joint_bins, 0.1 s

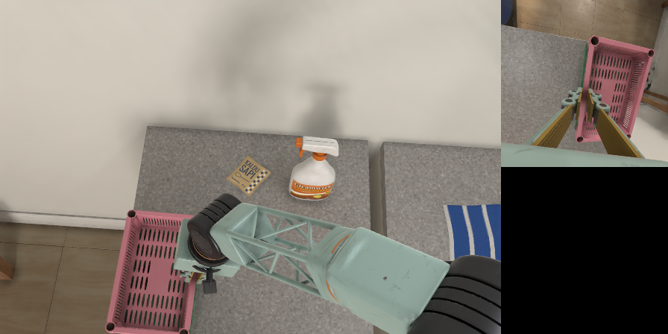R joints -56 44 91 11 35 49, 501 771 979, 0 20 -98, 1 98 20, 12. Torso joints 156. Base. Camera 181 649 2221, 43 1 -90, 7 -100 2

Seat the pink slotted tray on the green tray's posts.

128 129 129 129 126 127 0 128 128 128 128
